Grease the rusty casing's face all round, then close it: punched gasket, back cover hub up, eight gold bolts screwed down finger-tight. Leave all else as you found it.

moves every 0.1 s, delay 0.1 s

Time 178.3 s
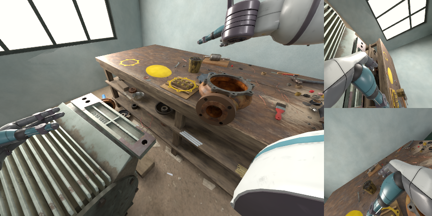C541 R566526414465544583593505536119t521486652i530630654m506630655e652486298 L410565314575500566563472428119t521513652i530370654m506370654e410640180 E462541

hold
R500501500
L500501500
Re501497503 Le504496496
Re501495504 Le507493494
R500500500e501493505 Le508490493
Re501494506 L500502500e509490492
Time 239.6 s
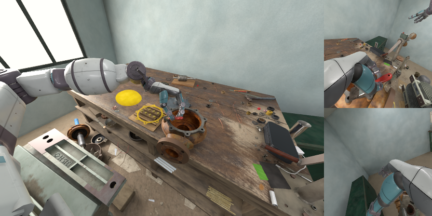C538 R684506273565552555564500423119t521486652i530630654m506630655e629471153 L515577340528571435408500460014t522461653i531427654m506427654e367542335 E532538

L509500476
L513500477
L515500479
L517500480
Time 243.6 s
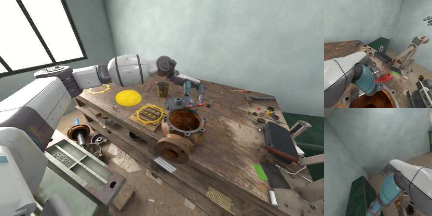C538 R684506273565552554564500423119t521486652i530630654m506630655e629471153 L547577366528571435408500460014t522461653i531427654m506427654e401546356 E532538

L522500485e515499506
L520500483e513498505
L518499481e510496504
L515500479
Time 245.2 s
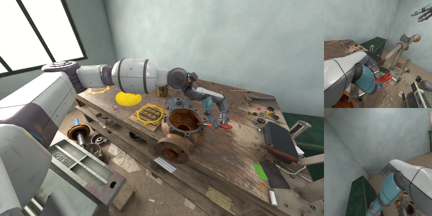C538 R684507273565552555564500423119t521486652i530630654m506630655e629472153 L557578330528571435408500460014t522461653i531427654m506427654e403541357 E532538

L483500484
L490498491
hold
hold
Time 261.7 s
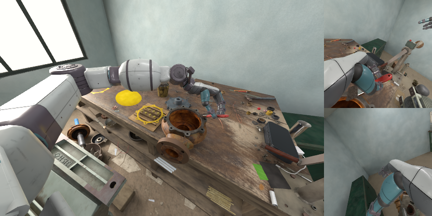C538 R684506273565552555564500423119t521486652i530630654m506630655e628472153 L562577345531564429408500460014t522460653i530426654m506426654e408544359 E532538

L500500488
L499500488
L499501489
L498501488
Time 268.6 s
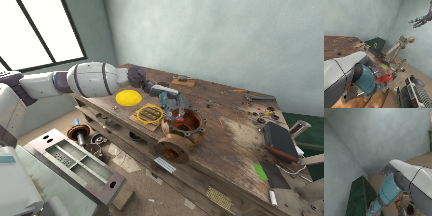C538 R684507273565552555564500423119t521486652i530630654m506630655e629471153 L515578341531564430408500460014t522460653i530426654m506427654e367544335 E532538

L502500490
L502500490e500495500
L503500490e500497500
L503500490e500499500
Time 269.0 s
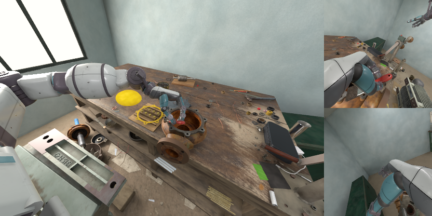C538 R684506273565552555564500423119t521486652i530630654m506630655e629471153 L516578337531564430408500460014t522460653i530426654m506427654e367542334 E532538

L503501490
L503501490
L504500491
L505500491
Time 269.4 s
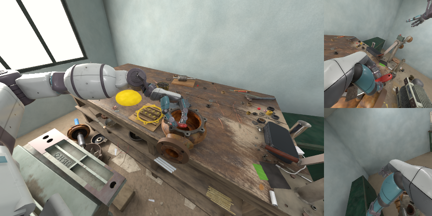C538 R684506273565552555564500423119t521486652i530630654m506630655e629471153 L517578333531564430408500460014t522460653i530426654m506427654e367543335 E532538

L506500491
L506500491
L506500492
L506500492
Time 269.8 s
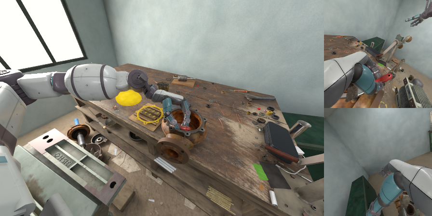C538 R684506273565552555564500423119t521486652i530630654m506630655e629471153 L520578329531564430408500460013t522460653i530426654m506427654e368543336 E532538

L507501492
L507501492
L507500492
L508500493
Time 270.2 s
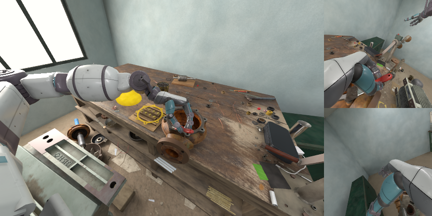C538 R684506273565552554564500423119t521486652i530630654m506630655e629471153 L523578326530564429408500460013t523460653i530426654m506427654e370543337 E532538

L508500494
L508500494
L508500494
L509501494
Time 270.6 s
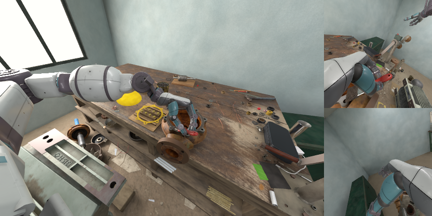C538 R684506273565552554564500423119t521486652i530630654m506630655e629471153 L526578324531564429408500460013t523460653i530426654m506427654e373543340 E532538

L509500495
L509500495e508497506
L510500496
L510500496
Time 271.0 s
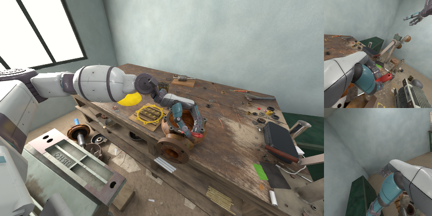C538 R684506273565552554564500423119t521486652i530630654m506630655e629471153 L529578322530564429408500460013t523460653i530426654m506427654e376543342 E532538

L510500497t503473490m501504498
L510500497
L510501497
L510501498
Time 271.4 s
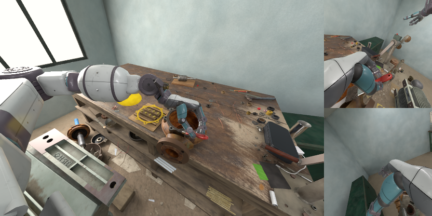C538 R684506273565552554564500423119t521486652i530630654m506630655e629471153 L534578320530564429408499460013t522460653i530426654m507427654e380543345 E532538

L510500498500500499500
L510500499
L510500499
L510500500
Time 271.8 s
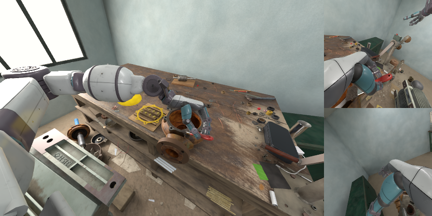C538 R684506273565552554564500423119t521486652i530630654m506630655e629471153 L538578320531564429408500460013t522460653i530426654m507427654e383543347 E532538

L510499500
L509495501
L507488501e507492504
L504476500
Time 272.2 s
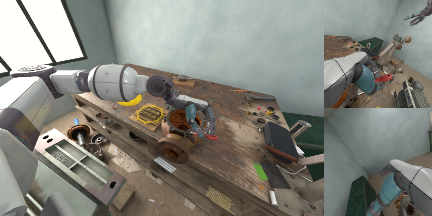C538 R684506273565552554564500423119t521486652i530630654m506630655e628471153 L541577320531564429408500460014t522460653i530426654m507426654e387542349 E532538

L502466500
L500464500
L500470500
L500483500
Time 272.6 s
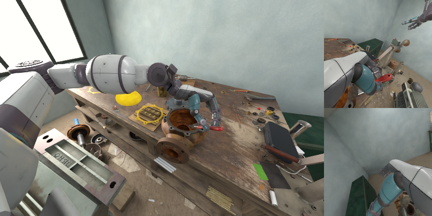C538 R684506273565552555564500423119t521486652i530630654m506630655e628471153 L542564320531564429408500460014t521460653i530427654m507426654e387537350 E532538

hold
L500500500t506473490
hold
hold
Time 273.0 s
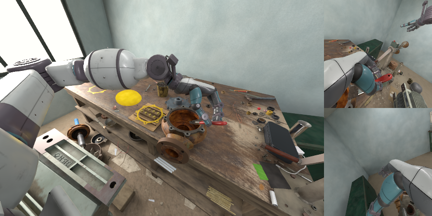C538 R684506273565552555564500423119t521486652i530630654m506630655e628471153 L542561320531563429408500460014t522460653i530426654m507426654e387537350 E532538

L508503504502503500500
L518506509505506500500e525500513
L530511515508511500500e540501520
L537513520511514499500e550503522
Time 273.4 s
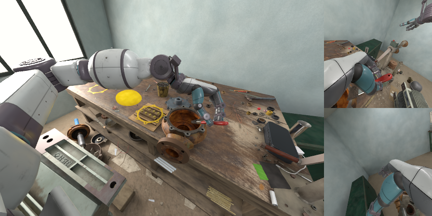C538 R683506273565552555564500423119t521486652i530630654m506630655e629471153 L547563322527566430406502465014t522460653i530426654m507426654e396537354 E532538

L542514522512515499500e557506522
L542515521513515499500e557506519
L541515520512516499500e558506516
L541514521513516499500e558505513
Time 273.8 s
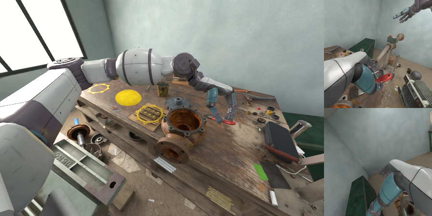C538 R684506273566553554564500423119t521486652i530630654m506630655e628471153 L562570331514577438401507487014t522460653i530426654m507426654e419540362 E532538

L541516521513515499500e558505510
L542515521513515499500e558504507
L541514520512515499500e558502504
L541515520512516499500e559502501
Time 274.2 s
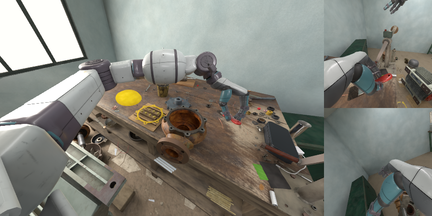C538 R684506273566552554564500423119t521486652i530630654m506630655e628471153 L578576340502587450401509511014t522460653i530426654m507426654e443542365 E532538

L541515520513516499500e559500498
L541515520513515499500e559500495
L541518520513515499500e559500492
L539522519513515499500e556502489
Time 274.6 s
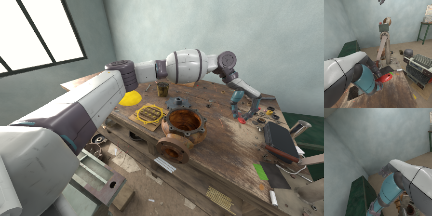C538 R684506273566552554564500423119t521486652i530630654m506630655e628471153 L594583349494594465406506534014t522460653i530426654m507426654e468543364 E532538

L533526516511513499500e548503489
L525526512509509499500
L517527509507506499500
L512526507505505499500
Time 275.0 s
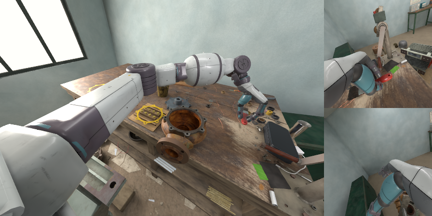C538 R684506273565553554564500423119t521486652i530630654m506630655e628471153 L607593356490597479413502550014t522460653i530426654m507426654e484545360 E532538

L508527505503504499500
L506527503503502500500
L504528502502501500500e505511497
L502528501e503511498
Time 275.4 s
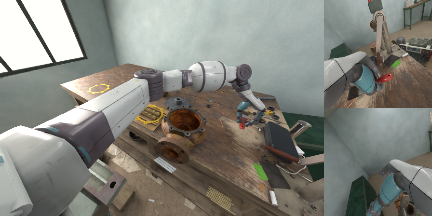C538 R684506273565552554564500423119t521486652i530630654m506630655e628471153 L610604358490598484416500554014t522460653i530426654m507426654e488551358 E532538

L501528501e502513498
L500529500e501515498
L500528500e500515497
L500529500e501514497
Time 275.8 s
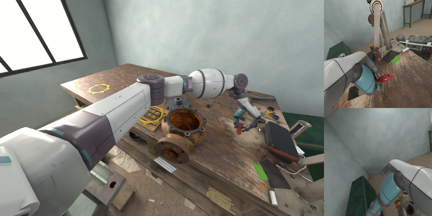C538 R684506273565552555564500423119t521486652i530630654m506630655e629471153 L610616358490598484416500554014t522460653i530426654m507426654e489557357 E532538

L500529500e502514497
L500528500t507473490e502514497
L500526500e502514497
L500521500e502511497
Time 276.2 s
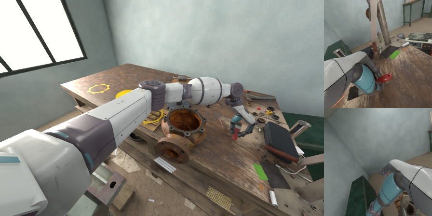C538 R684506273565552555564500423119t521486652i530630654m506630655e628471153 L610628358490598484416500554014t522460653i530426654m507426654e490563355 E532538

L500513500
hold
hold
hold
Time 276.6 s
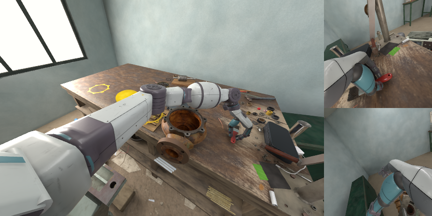C538 R684507273565552555564500423119t521486652i530630654m506630655e629471153 L610633358490598485416500554014t523460653i530426654m507426654e490565355 E532538

L500500500
L500502500
L500504500
L500505500
L500505500
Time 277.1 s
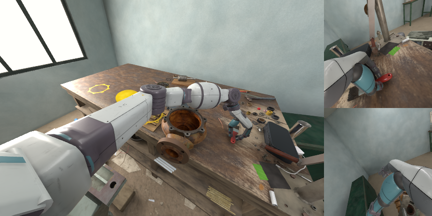C538 R684507273565552555564500423119t521486652i530630654m506630655e629471153 L610634358490598485416500554014t523460653i530426654m507426654e490565355 E532538

L500504500
L500504499
L500505499
L500505500
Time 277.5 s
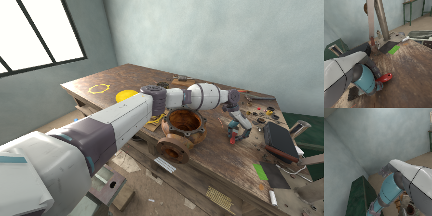C538 R684507273565552555564500423119t521486652i530630654m506630655e629471153 L610636358490598485416500554014t523460653i530426654m507426654e491566354 E532538

L500500500
hold
hold
hold
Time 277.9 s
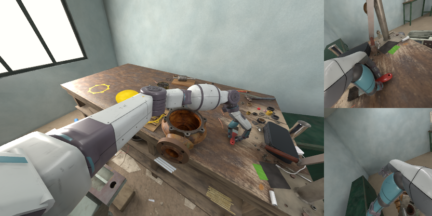C538 R684507273565552555564500423119t521486652i530630654m506630655e629471153 L610636358490598485416500554014t523460653i530426654m507426654e491566354 E532538

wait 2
Lt505475491i499520492m500504499
Lt502489497i499509497m500502500
Lt500501500i500499500m500499500
L500500500
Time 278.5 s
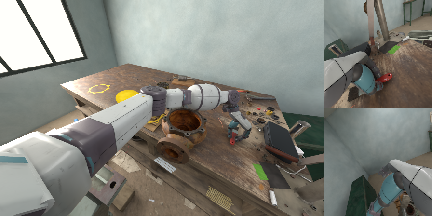C538 R684507273565552555564500423119t521486652i530630654m506630655e629471153 L610636358490598485416500554015t523461653i530426655m507426654e491566354 E532538

hold
Lt501500500i500499500m500498500
Lt500501500i500499500m500497500
Lt500505500i500494500m500493500
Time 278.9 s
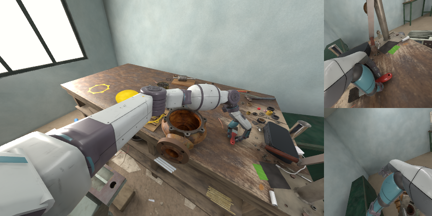C538 R684507273565552555564500423119t521486652i530630654m506630655e629471153 L610636358490598485416500554019t523463653i530423655m507424654e491566354 E532538

Lt499509500i500490500m500490501
Lt499511500i500488500m499489501
Lt499509500i500490500m499489500
Lm499490500
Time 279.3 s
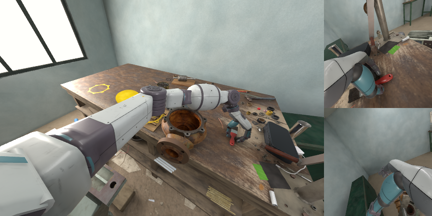C538 R684507273565552555564500423119t521486652i530630654m506630655e629471153 L610636358490598485416500554041t522473653i530411655m506413654e491566354 E532538

Lm499492500
hold
Li499499500
hold
L500500500m500499501
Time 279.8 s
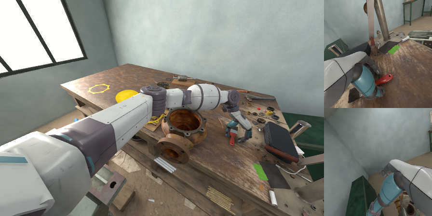C538 R684507273565552555564500423119t521486652i530630654m506630655e629471153 L610636358490598485416500554049t521476653i529408655m505406654e491566354 E532538

Lm500500501
L500499500
L500497500m500501500
L500493500
L500485500m500502500
L500476500
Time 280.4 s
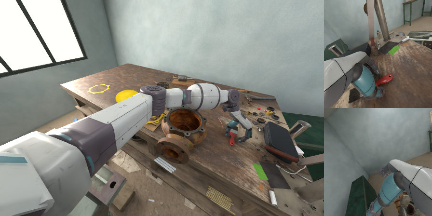C538 R684507273565552555564500423119t521486652i530630654m506630655e629471153 L610634358490598485416500554048t521476653i529408655m505406655e490565355 E532538

L500478501
hold
hold
hold
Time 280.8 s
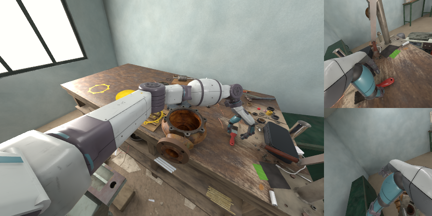C538 R684506273565552555564500423119t521486652i530630654m506630655e629472153 L610627359490598485416500554048t521476653i529408655m505408655e490563356 E532538

hold
hold
Lt500505501i499492501m501508496
Lt500518502i497480502m501523481
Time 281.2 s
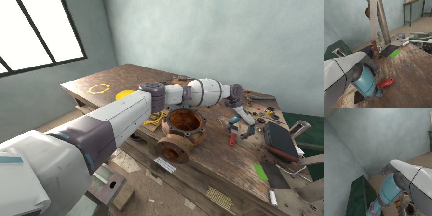C538 R684507273565552555564500423119t521486652i530630654m506630655e629471153 L610627358490598485416500554049t521477653i529407655m506410654e490563355 E532538

Lt500530500i494469499m502535458
Lt500531498i493472497m502529451
Lt500521497i495482496m502514460
Lm501504483
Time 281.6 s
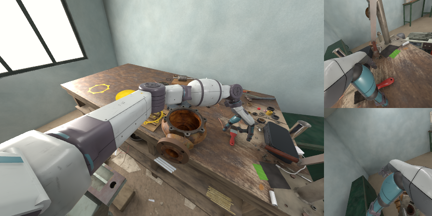C538 R684507273565552555564500423119t521486652i530630654m506630655e629471153 L610627358490598485416500554081t521511653i522372653m508446602e490563355 E532538

Lm500501493
Lm500499496
hold
hold
